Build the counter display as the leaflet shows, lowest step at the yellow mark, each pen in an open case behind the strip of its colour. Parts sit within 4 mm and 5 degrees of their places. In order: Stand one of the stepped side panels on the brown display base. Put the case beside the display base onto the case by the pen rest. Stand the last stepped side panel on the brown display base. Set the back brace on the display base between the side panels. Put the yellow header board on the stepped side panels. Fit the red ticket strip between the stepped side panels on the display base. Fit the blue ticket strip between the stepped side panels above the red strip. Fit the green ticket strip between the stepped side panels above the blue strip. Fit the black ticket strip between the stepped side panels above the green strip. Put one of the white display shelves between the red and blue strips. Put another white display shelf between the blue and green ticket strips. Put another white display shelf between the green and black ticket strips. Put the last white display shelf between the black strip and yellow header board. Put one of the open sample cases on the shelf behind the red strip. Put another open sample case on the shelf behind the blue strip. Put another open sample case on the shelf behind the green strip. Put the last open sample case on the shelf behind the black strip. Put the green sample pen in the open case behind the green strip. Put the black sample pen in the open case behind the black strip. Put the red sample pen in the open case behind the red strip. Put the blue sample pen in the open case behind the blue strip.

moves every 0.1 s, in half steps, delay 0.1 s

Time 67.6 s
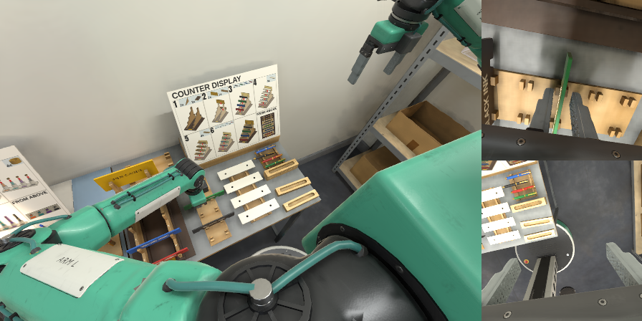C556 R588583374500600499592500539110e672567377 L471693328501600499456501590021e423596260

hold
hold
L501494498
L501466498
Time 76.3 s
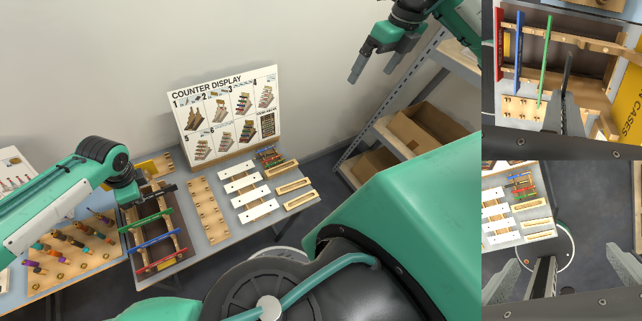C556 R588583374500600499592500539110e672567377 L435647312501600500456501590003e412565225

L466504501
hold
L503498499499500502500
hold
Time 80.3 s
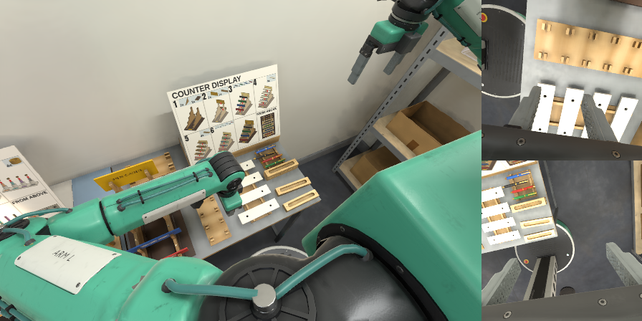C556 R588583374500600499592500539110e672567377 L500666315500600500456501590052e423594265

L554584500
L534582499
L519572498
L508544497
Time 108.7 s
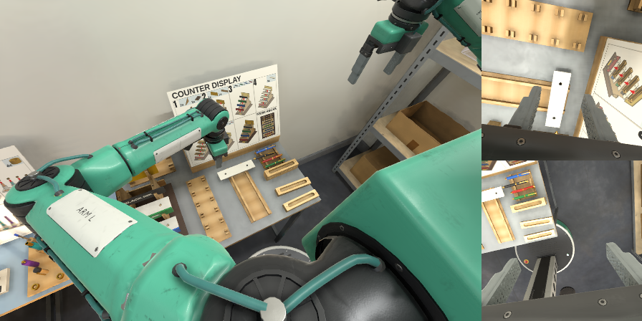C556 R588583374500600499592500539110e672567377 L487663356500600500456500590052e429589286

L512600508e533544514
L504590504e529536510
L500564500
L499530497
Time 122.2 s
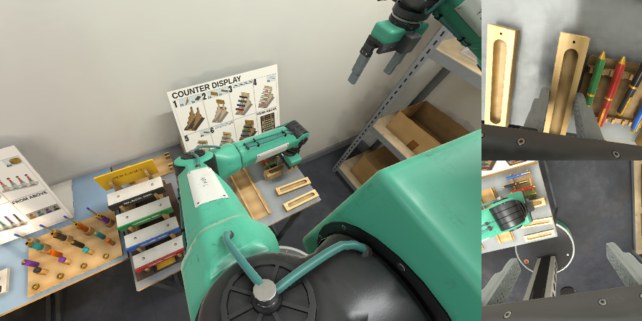C556 R589583374500600499592500539110e672567377 L553691368501600499456501590030e480613314

L496468496
L487442489
L463434471
L442442451502502501500
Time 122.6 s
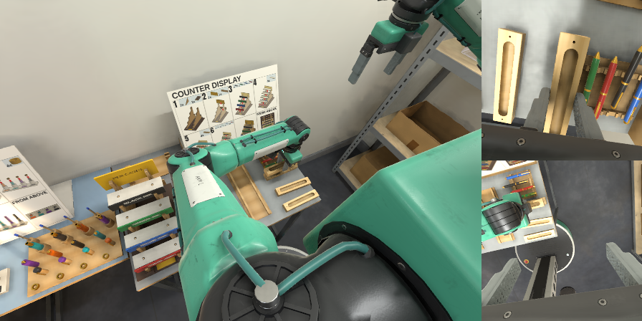C556 R589583375500600499592500539110e672567377 L551683366501600500456501590030e477611314

L427458439e413480464
L421468434502500501500e413480455
L417476432e413482446
L416482431502500501500e417482439
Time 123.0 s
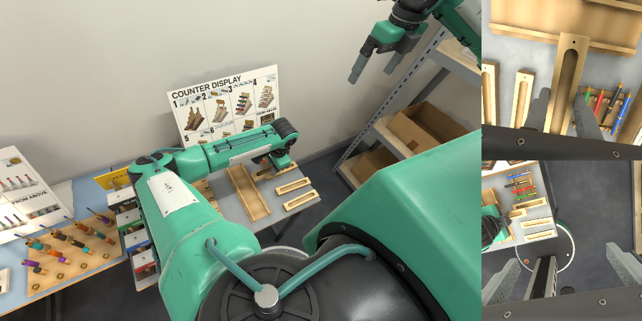C556 R588583374500600499592500539110e672567377 L536675354500600501456499590030e459607307

L416486431e421482434
L417486430502500501500e423476431
L417486430
L416486431502500501500
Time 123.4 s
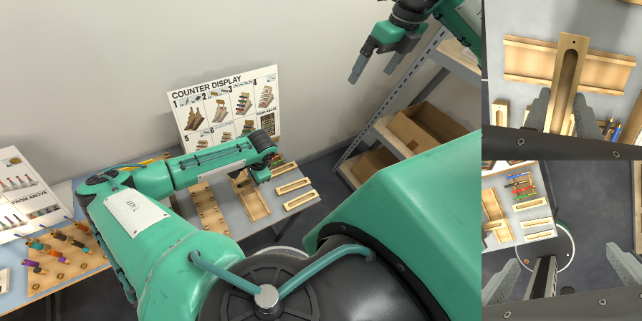C556 R589583374500600499592500539110e672567377 L518671340500600503456497590030e441603292

L416486431501500503500
L417486432501500503500
L417486432502500501500
L417486432502500501500
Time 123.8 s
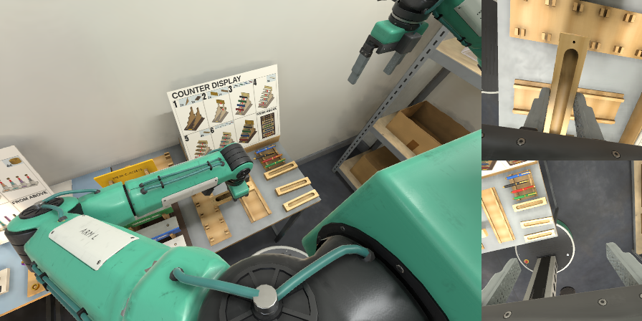C556 R588583374500600499592500539110e672567377 L500669325499600504456496590030e427596274

L417486432504500502500
L417486432
L418486431501500503500e467440401
L418486431501500503500
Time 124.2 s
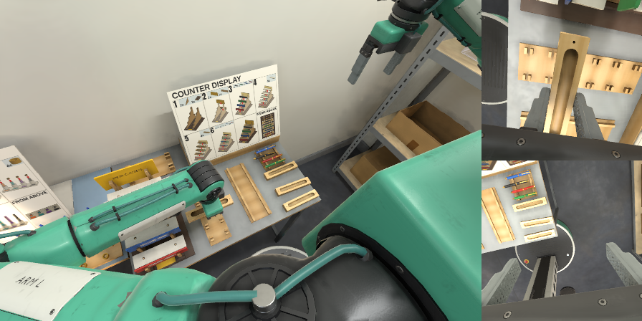C556 R588583374500600499592500539110e672567377 L482666311498600507456493590030e417586252

L419486433
L417488432502500501500
L417494432
L419502433
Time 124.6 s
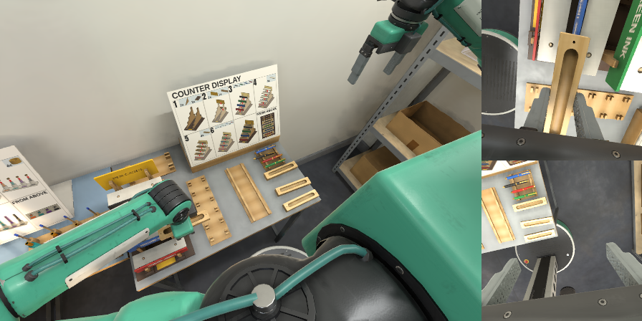C556 R588583374500600499592500539110e672567377 L465663297497600508457492590030e413573229

L424520438501500503500
L432538444
L453554459502500501500
L474560476
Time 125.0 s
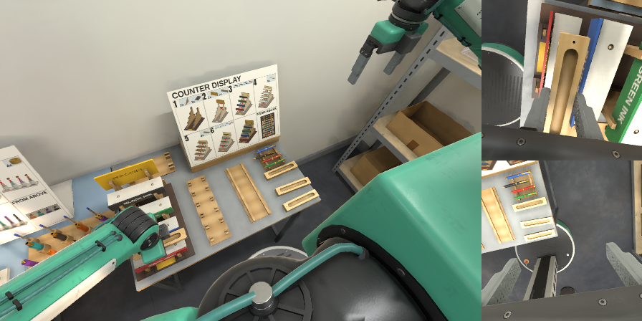C556 R588583374500600499592500539110e672567377 L449669285497600508457491590030e415563213

L489540490
hold
L503498499
hold
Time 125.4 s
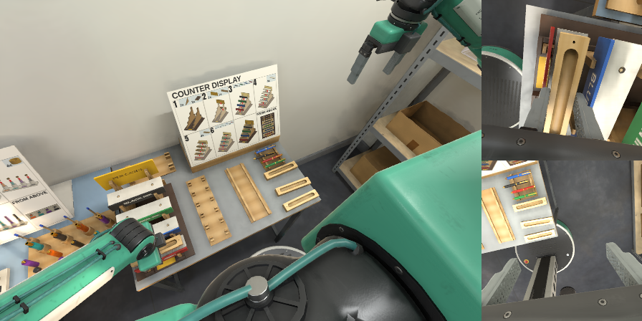C556 R588583374500600499592500539110e672567377 L447677283497600509457491590030e415564213

hold
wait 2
L502498501
hold
L503498499
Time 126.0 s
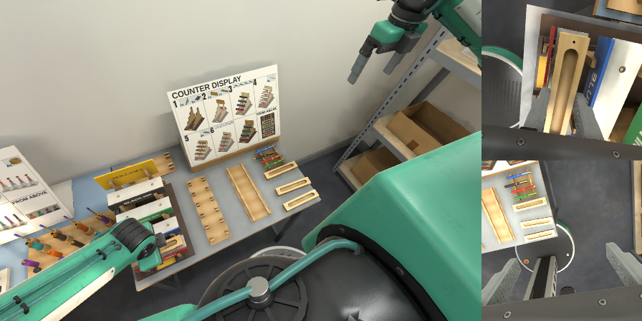C556 R588583374500600499592500539110e672567377 L447676283497600509456491590030e415564213

hold
hold
L501506498
L500514500
L502516501
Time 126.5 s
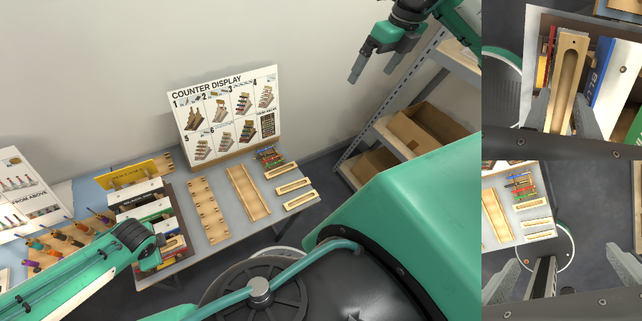C556 R588583374500600499592500539110e672567377 L447678283497600509457491590030e415565213

L503512499
L501510498
L501506498500500500503
hold
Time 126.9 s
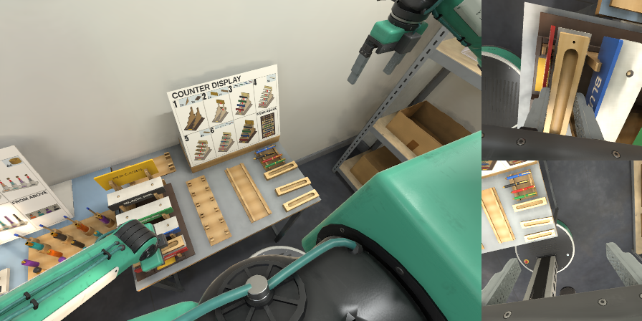C556 R588583374500600499592500539110e672567377 L447681283497600509456491590030e415566215

hold
L503486499
L504470497
L504452497
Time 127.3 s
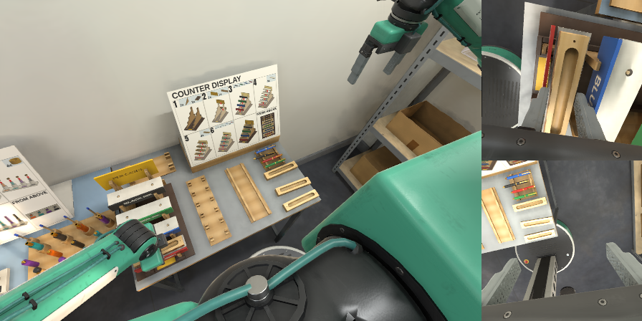C556 R588583374500600499592500539110e672567377 L447679283497600509457491590033e415566215

L511442501
L538456514
L566476528
L589494537498500499500e490548569
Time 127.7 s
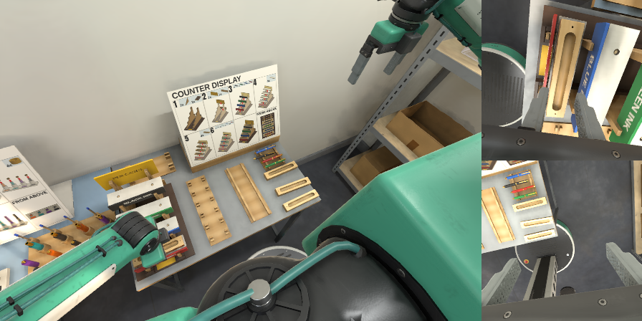C556 R588583374500600499592500539110e672567377 L452670285497600509457490590033e415563212

L598502542
L602508542498500499500
L603512540498500499500
L603512540498500499500
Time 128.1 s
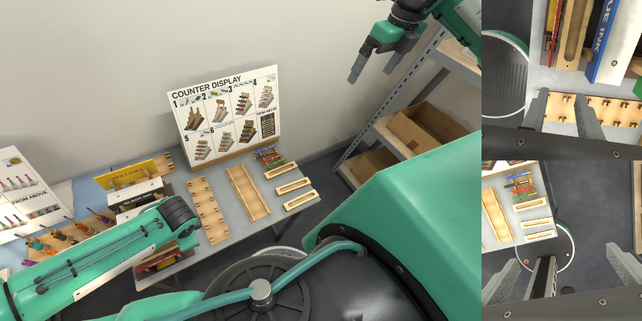C556 R588583374500600499592500539110e672567377 L473671294497600507456492590033e414575228

L601512539498500499506e525574604
L601512539498500499500e533572605
L602512542498500499500e542570605
L603512540496500498500
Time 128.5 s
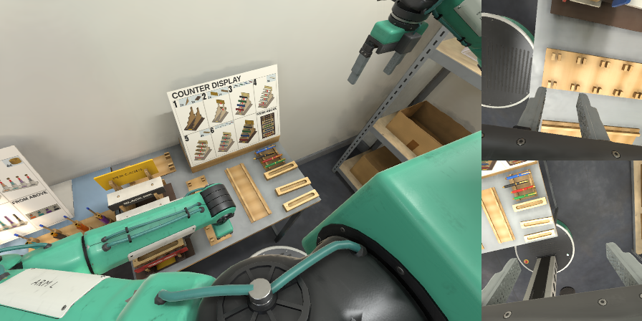C556 R588583374500600499592500539110e672567377 L494673303498600506456494590039e419591249

L601512539
L601512539498500499500
L600512541498500499500
L600512541499500497500
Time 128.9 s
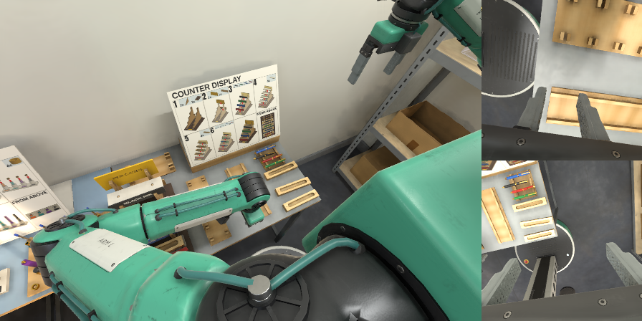C556 R588583374500600499592500539110e672567377 L516676312498600504456496590039e431606270

L600512541499498497500e579542579
L600512541498500499500
L602510542498500499500
L601512539496500498500
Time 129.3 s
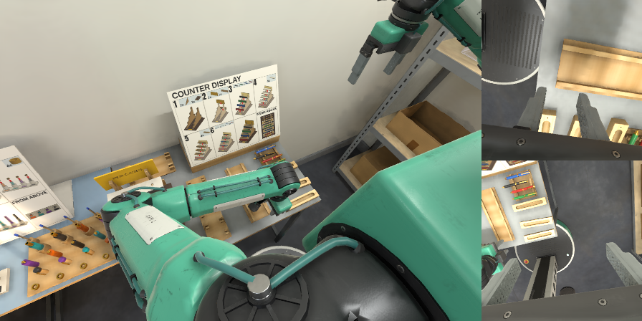C556 R589583374500600499592500539110e672567377 L537679321499600502456498590039e448615287

L601514539
L599516540499500497500
L595520538499500497500
L582528532
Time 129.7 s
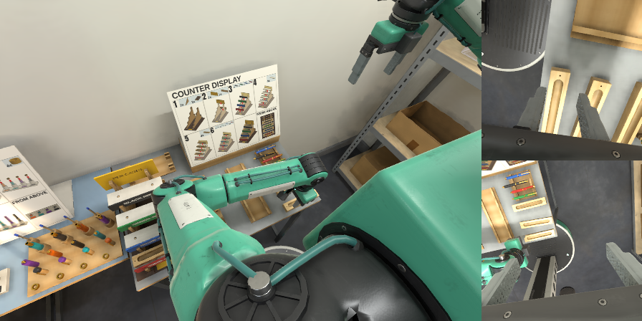C556 R589583374500600499592500539110e672567377 L559683330500600500456500590039e469622299

L564532525
L534522512
L510508503
hold
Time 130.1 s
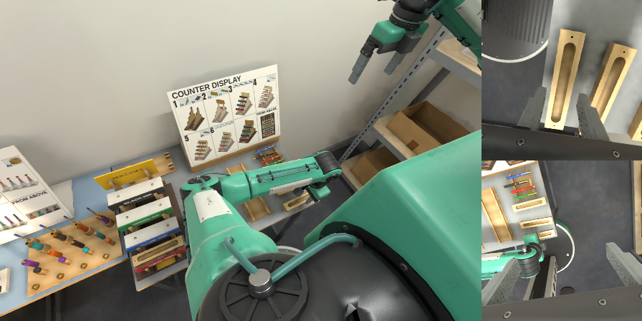C556 R589583374500600499592500539110e672567377 L571688335500600499456501590039e483625303

hold
L499498497
hold
L499498497
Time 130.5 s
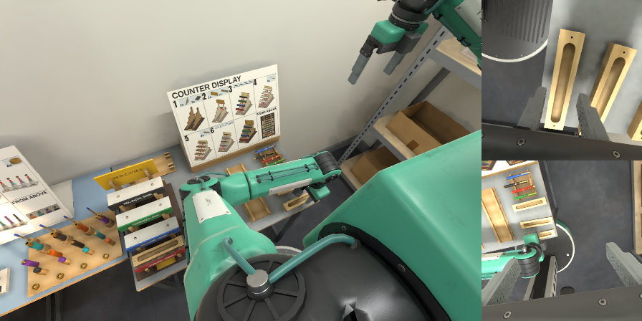C556 R589583374500600499592500539110e672567377 L570688335501600500456500590039e483625303

L497498496
hold
hold
hold
L497526496498500499500e503502499
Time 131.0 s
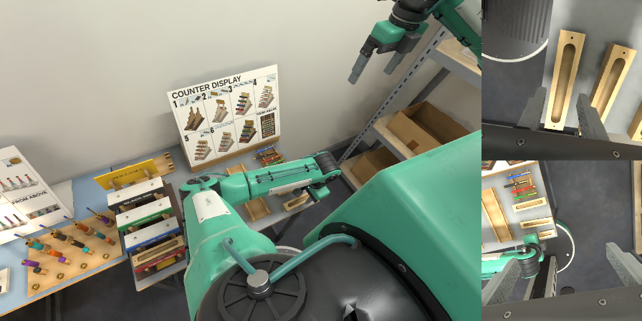C556 R589583374500600499592500539110e672567377 L570688335501600500456500590039e483625303

L496548496
L497540496
L499514497
hold
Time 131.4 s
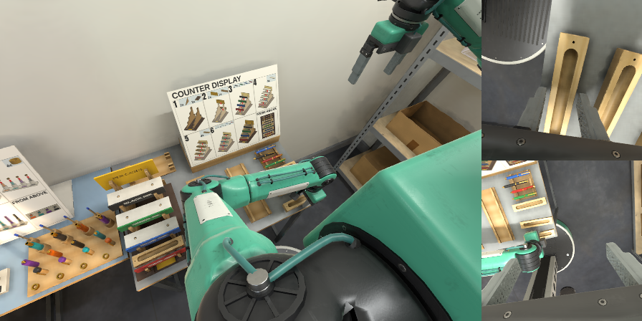C556 R589583374500600499592500539110e672567377 L570695334501600499456501590039e483627302

hold
L499500497500500500488
hold
hold
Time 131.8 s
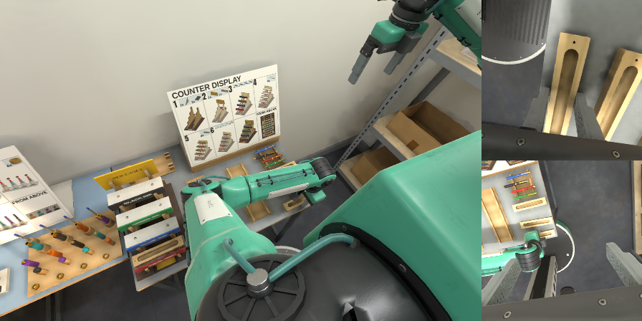C556 R589583374500600499592500539110e672567377 L570696334501600499456501590030e483627302

hold
L499494497
L493470496
L483446494
L458436486502500501500
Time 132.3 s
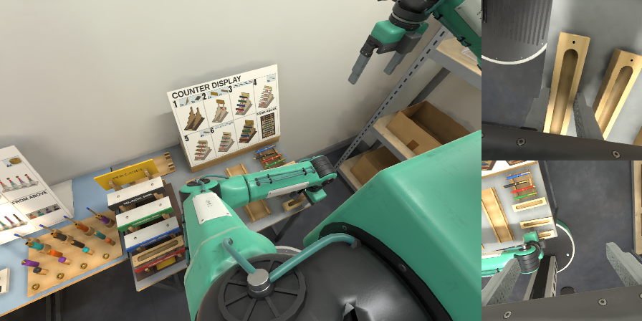C556 R589583374500600499592500539110e672567377 L569692334501600499456501590030e483626302

L431442477
L412454470502500501500
L404462468502500501500e410468471
L402470469
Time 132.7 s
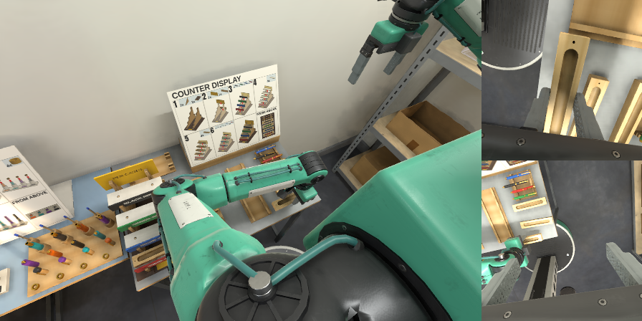C556 R589583374500600499592500539110e672567377 L554681329500600501456500590030e469622299

L402474469501500503500
L402476469
L402476467502500501500
L400476468
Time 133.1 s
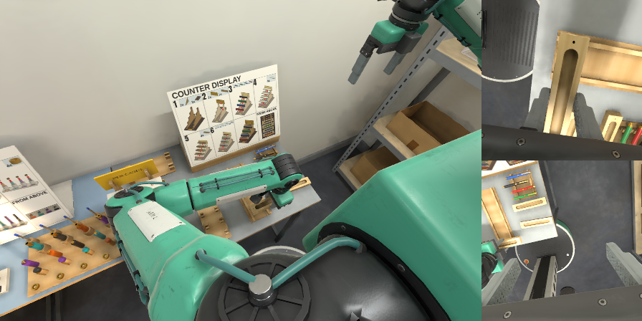C556 R589583374500600499592500539110e672567377 L533675323499600501456498590030e450615290

L400476468502500501500
L401476466504500502500
L401476466e429440427
L402476469502500501500
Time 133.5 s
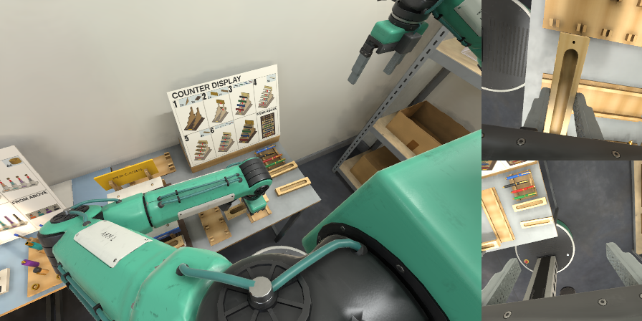C556 R588583374500600499592500539110e672567377 L512670316499600504456496590030e432605274

L402476469502500501500
L402478469501500503500
L402476469503500504500
L402476469
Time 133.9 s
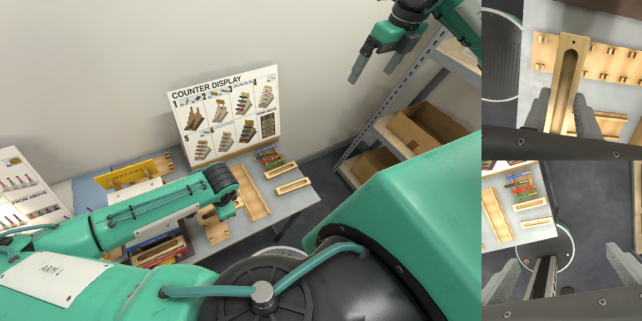C556 R588583374500600499592500539110e672567377 L491666310498600505456495590030e420592256

L402476467502500501500
L402476467502500501500
L402476469
L402480469501500503500
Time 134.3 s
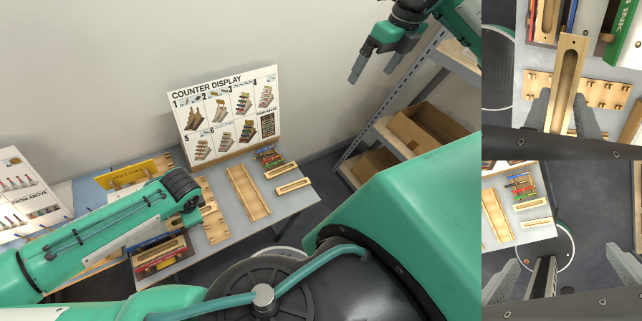C556 R588583374500600499592500539110e672567377 L470661304498600506456493590030e414577236

L402486469
L402498467502500501500
L410514471504500502500
L435534479
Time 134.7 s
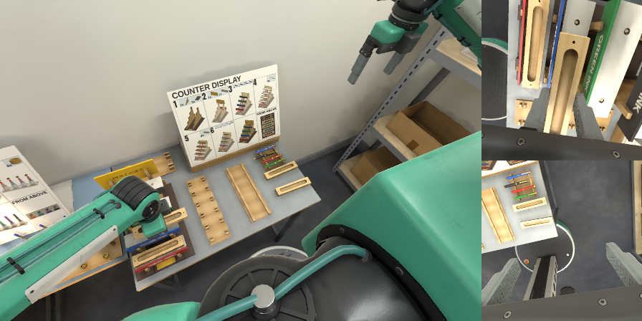C556 R588583374500600499592500539110e672567377 L449659298497600508456492590030e414565219

L461544488
L483532494
hold
hold
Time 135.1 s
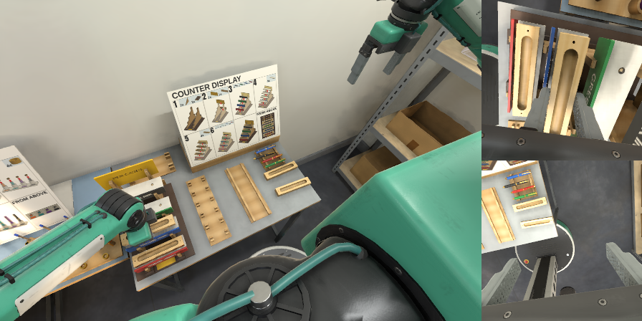C556 R588583374500600499592500539110e672567377 L441667295497600508456491590030e414564216

hold
hold
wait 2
L503498499
hold
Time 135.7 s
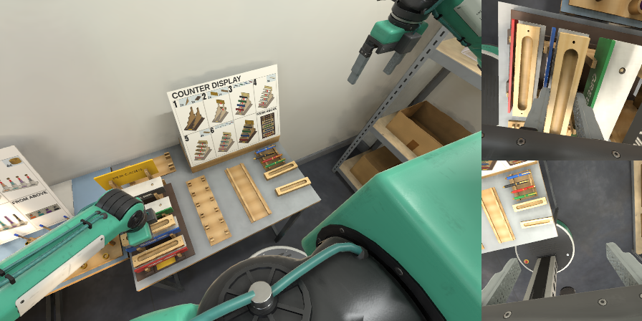C556 R588583374500600499592500539110e672567377 L441667295496600508456491590030e414564216

L503498499
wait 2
L502506501
L501514503503502499500
L502516501
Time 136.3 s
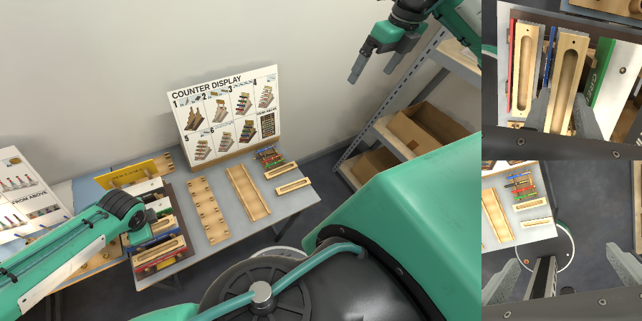C556 R588583374500600499592500539110e672567377 L441668296496600508457491590030e414565216

L503514499
L503510499
L501506498500500500503e497498510
hold
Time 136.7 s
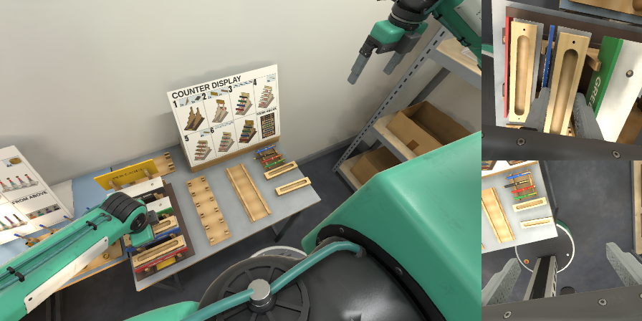C556 R588583374500600499592500539110e672567377 L441671296497600509457490590031e414566217

L501496498
L504486497
L504470497
L504448497
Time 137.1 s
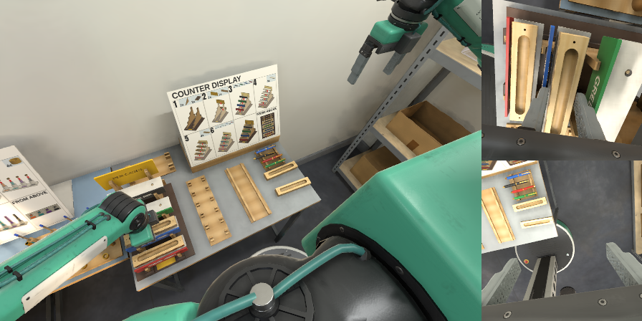C556 R588583374500600499592500539110e672567377 L441669296497600509457490590033e414565218

L512436504
L537448516
L564470528498500499500
L586492538
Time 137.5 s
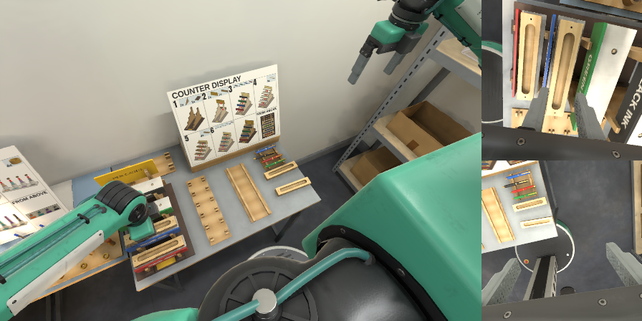C556 R588583374500600499592500539110e672567377 L446659298497600509457490590033e414562215

L599508544496502498500
L604520543
L604522543e507564604
L603524540498502499500
